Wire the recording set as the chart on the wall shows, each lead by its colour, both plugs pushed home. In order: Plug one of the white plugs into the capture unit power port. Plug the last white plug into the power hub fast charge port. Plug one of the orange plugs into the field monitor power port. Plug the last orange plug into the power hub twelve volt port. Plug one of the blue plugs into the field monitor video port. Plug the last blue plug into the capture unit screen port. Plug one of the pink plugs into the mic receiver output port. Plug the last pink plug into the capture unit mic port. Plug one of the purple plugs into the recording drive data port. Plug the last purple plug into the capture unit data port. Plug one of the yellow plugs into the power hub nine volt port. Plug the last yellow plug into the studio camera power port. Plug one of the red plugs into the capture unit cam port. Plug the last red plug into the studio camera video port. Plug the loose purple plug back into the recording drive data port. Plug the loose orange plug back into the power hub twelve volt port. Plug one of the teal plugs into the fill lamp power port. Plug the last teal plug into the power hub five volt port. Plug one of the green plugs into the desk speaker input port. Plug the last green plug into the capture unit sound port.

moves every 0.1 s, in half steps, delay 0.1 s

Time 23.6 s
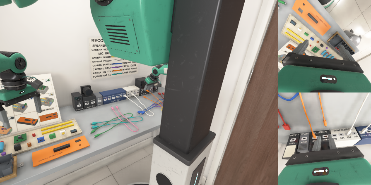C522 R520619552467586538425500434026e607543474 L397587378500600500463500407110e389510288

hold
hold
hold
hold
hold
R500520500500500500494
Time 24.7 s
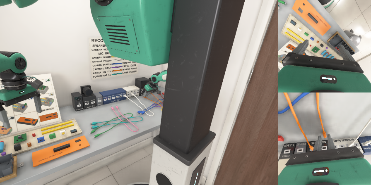C522 R519633551466587537427500432020e602548473 L397587378500600500463500407110e389509288

R502512499
R502502499
R502502499500500500481
hold
hold
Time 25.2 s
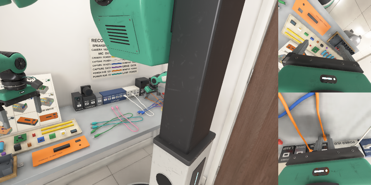C522 R519635550466586537427500432011e600549472 L397587378500600500463500407110e389510288

hold
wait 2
R502484499
R505460496
R501432492500504500500
R490420479500510500500
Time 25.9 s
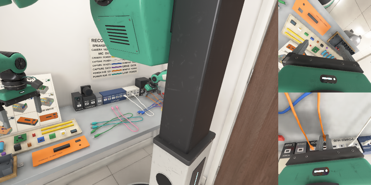C522 R520629550466587537427500432011e603547472 L397587378500600500463500407110e389510288

R465432462501512502500
R439462450500514500500
R430504465500512500500
R438534489500508500500
R461542507
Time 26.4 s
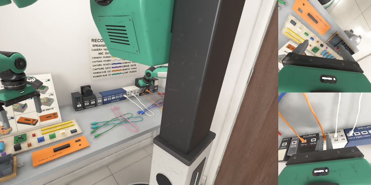C522 R507620541470586540420500440011e600552466 L397587378500600500463500407110e389510288

R482532513
R494518508
hold
hold
hold
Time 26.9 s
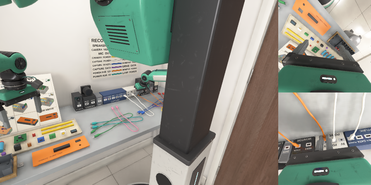C522 R503627543470586541419500441011e591556466 L397587378500600500463500407110e389509288

R497498505
R493498511
R490498513
R492498515
R492498515
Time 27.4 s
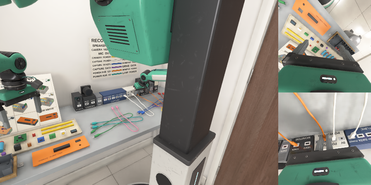C522 R501626546470587540419500441011e590557468 L397587378500600500463500407110e389509288

R492498515
R489498518
R488498520
R491498518
hold
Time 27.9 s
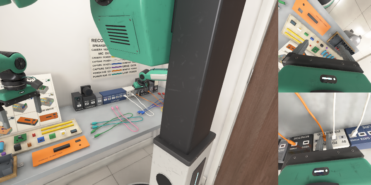C522 R499626548471587539419500441011e587557470 L397587378500600500463500407110e389510288

hold
R495498510
R498498504505500503514
R500498503503500503508
R502494499
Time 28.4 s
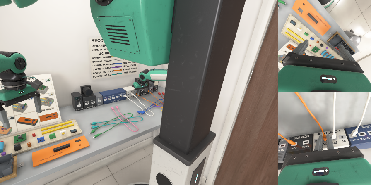C522 R499626548471587540419500441024e587557470 L397587378500600500464500407110e389510288

R508476488
R512460480
R512456471501490502500
R512462461501478502516
R508476457500472500500
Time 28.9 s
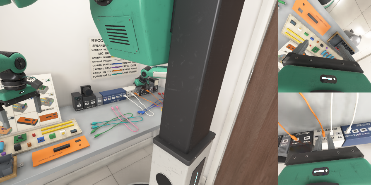C522 R501618543468586539423500437023e593555469 L397587378500600500463500407110e389509288

R506488458500468500500
R505496456500464500500
R506498455500462500500
R505500454500464500500
R506502455498466501500
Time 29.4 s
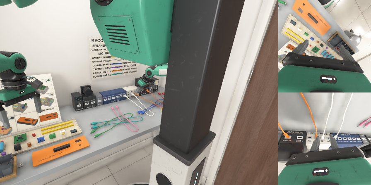C522 R503616531457586527447501415034e605546473 L397587378500600500463500407110e389510288

R506502455498464501500
R506502455500464500500
R506502455500464500500
R506502455500464500500
R506502455500464500500
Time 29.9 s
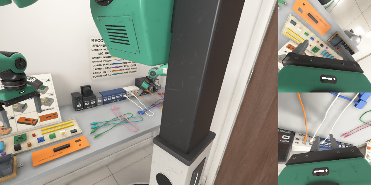C522 R504617519451586511478501402034e611536479 L397587378500600500463500407110e389510288

R507504452498464501500
R508504454500464500500
R509504455500464500500
R509504455500464500500
R509504455500464500500
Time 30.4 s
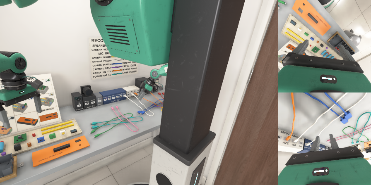C522 R506619506450586494513501401034e613529485 L397587378500600500463500407110e389510288

R508504454500464500500
R508504454497464500500
R511506454497464500500
R511506457500466500500
R511504457500466500500
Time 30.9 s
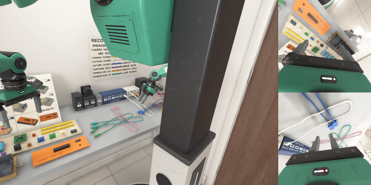C522 R508621494455586477546500411034e612527489 L397587378500600500463500407110e389510288

R509504458500468500500
R506502474500480500500
R502498490500492500500
hold
hold
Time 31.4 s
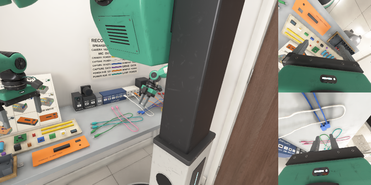C522 R510622487460587469562501422034e611527490 L397587378500600500463500407110e389510288

R480506480500488500500
R460518463500474500500
R462538464500470500500
R478554477500472500500
R492552488500484500500
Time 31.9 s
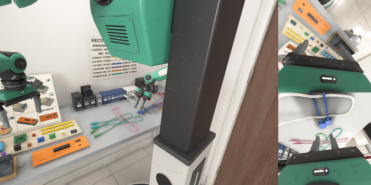C522 R503628481467586463575500434034e604534489 L397587378500600500463500407110e389510288

R502538499
R511520509
R517504517
R522498523
R522500523
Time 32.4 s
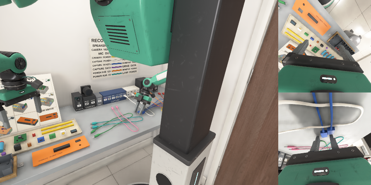C522 R505635483468587461578500437034e599539488 L397587378500600500463500407110e389509288

R520502520
R516506515
R511504509
R508506506502500499466
hold
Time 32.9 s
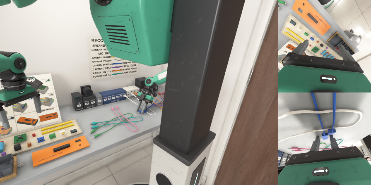C522 R508635487468586461578501437035e601537489 L397587378500600500464500407110e389509288

hold
hold
hold
hold
R503506500502500499514
R503506500502500499507
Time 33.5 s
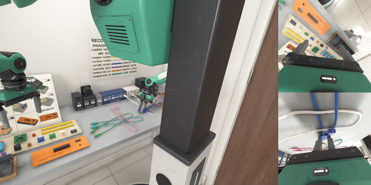C522 R508635487468586461578501437019e601537489 L397587378500600500463500407110e389510288

hold
R498506501500500500500
R501504502
R504500505
R506500508
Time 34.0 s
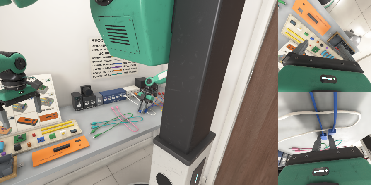C522 R509635487468586461578501438026e601536489 L397587378500600500463500407110e389510288

R506504508
R507504505
R507506505502500499475
hold
hold
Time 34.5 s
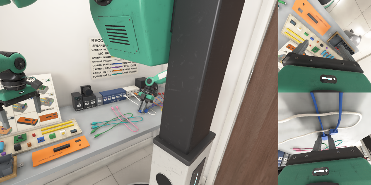C522 R509635489468586461578501438019e601536489 L397587378500600500463500407110e389509288

hold
hold
hold
R507486502
R508466503502502499500
R504450505500514500500
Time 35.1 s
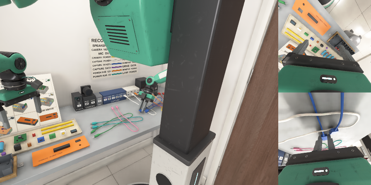C522 R510633489468587461578501437019e602535489 L397587378500600500463500407110e389510288

R504446507500528500500
R503448513500534500500
R504456520500536500500
R506464532500538503500
R508474540500538503500
